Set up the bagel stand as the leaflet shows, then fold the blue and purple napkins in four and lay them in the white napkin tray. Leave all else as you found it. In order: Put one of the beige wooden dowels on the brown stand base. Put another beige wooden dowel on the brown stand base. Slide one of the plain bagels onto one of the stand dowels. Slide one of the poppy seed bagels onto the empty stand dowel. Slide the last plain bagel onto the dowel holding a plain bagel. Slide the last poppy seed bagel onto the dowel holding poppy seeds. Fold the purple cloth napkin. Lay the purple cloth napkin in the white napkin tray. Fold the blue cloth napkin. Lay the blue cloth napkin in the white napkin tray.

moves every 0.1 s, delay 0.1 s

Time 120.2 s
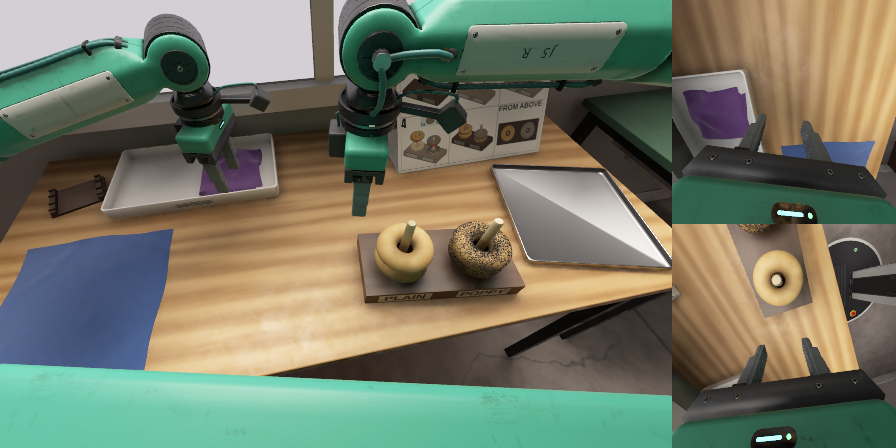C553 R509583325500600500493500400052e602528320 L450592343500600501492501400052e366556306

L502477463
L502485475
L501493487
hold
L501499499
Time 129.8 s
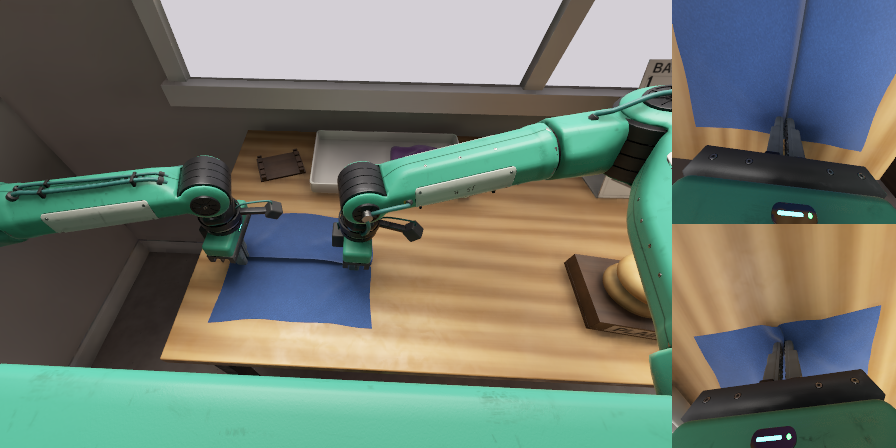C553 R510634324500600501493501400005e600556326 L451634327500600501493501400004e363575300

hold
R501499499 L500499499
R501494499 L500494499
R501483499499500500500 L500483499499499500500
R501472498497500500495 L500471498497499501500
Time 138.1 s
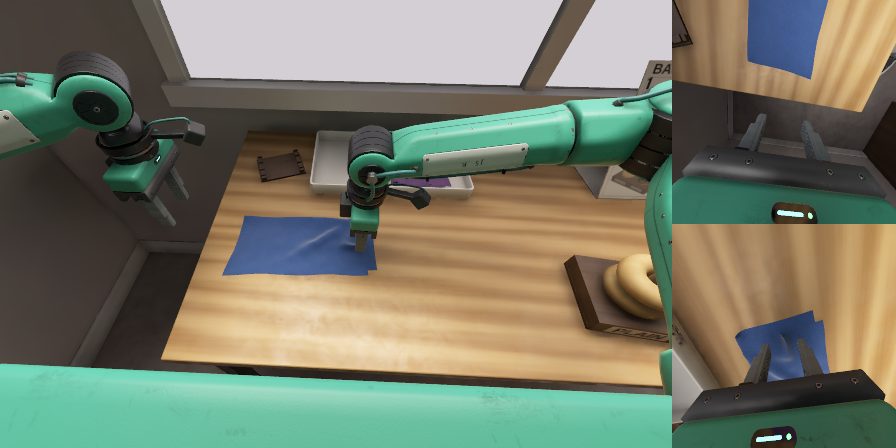C553 R513629335500600500490500401040e604554324 L429601333500600500495500400052e350552284

R501515498
R501509499500501500500
hold
R501500499500500500500
hold
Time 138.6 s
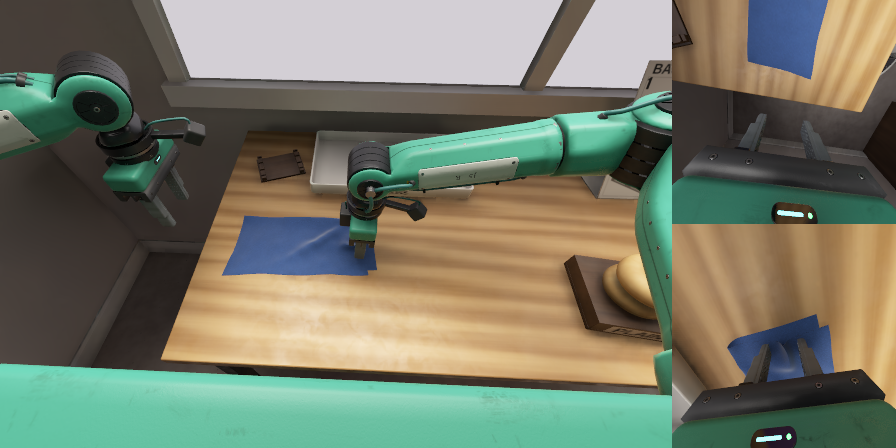C553 R514634335500600500489500401040e604557324 L429601333500600500495500400052e350552284

hold
R501500499
R501501499
R501502499
R500502499
R501502500500500500508
R501503502
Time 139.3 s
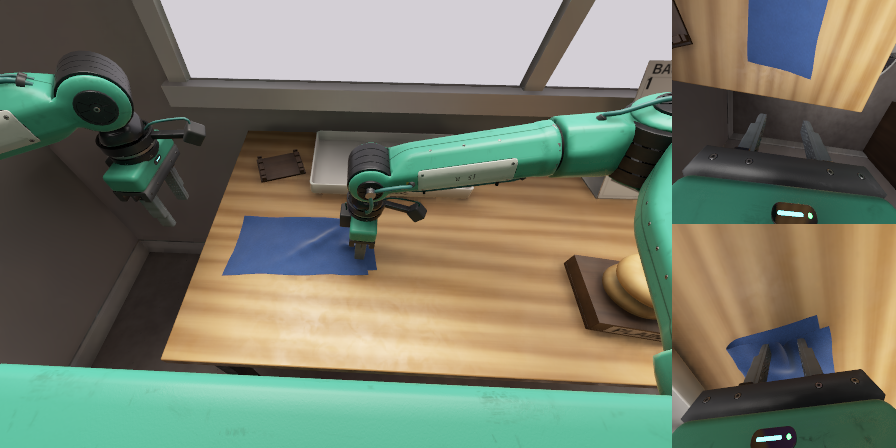C553 R514635335500600500489501401040e604558324 L429601333500600500495500400052e350552284

R501503504500500500510
R502502504
R502502504500500500508
R502502505
R502502504500500500509
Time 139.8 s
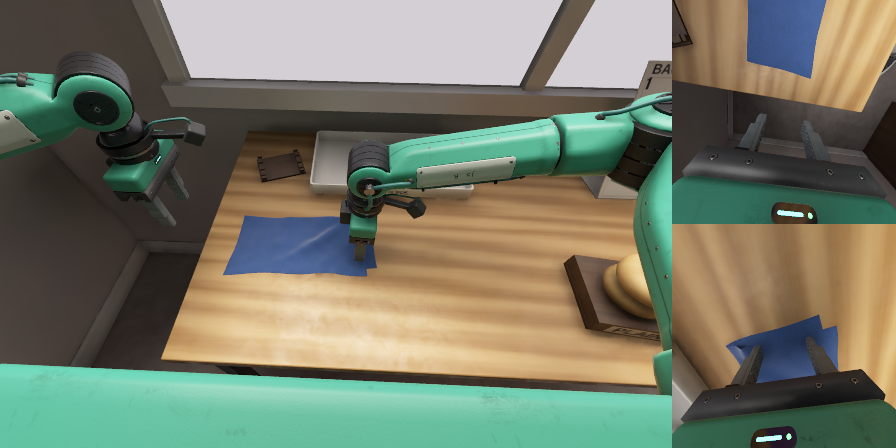C553 R514635338500600500489500401064e603558325 L429601333500600500495500400052e350552284

R501502504
R501502504500500500509
R502502504
R502502504500500500509
R502502505
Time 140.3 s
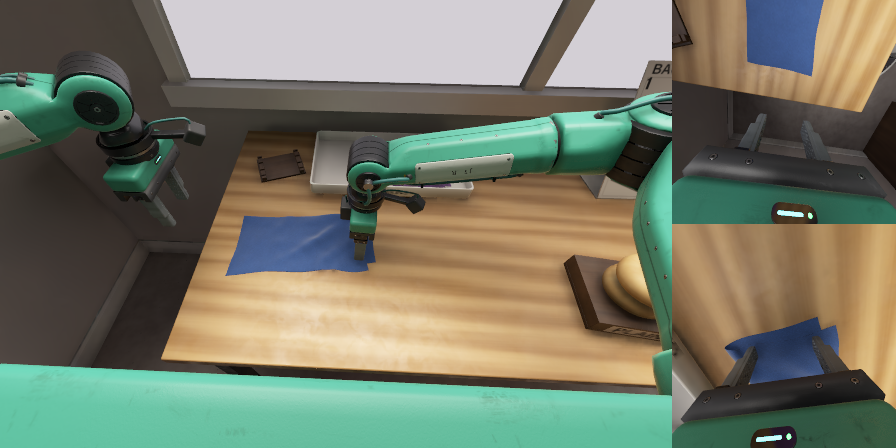C553 R514635340501600500489500401089e603558325 L429601333500600500495500400052e350552284

hold
R501502501
hold
hold
hold
R501497499
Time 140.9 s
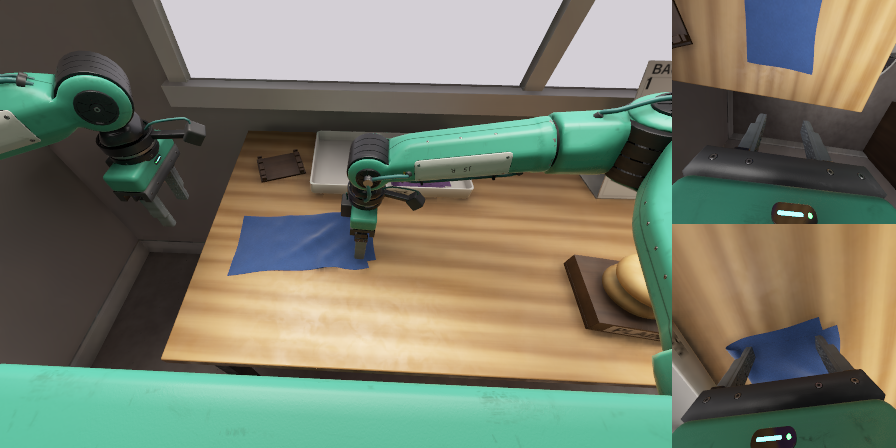C553 R514635342501600500489500401089e603558325 L429601333500600500495500400052e350552284

R500495499500499500490
R496490499500494501490
R491485499500487501492
R485484499500477500500
R479486499501467500500
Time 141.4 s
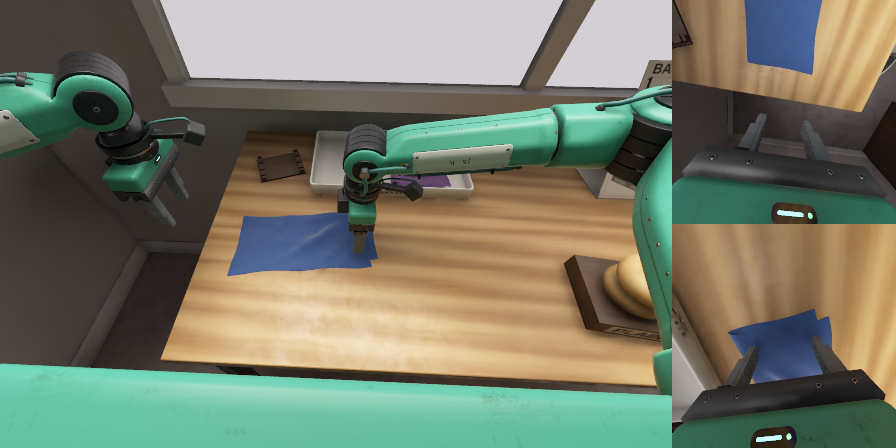C553 R511630341500600500503500400074e602556325 L429601333500600500495500400052e350552284

R475488498500462500500
R473488498500461500500
R473488498500460501500
R474488498500459501500
R474488498500460501500e473495506
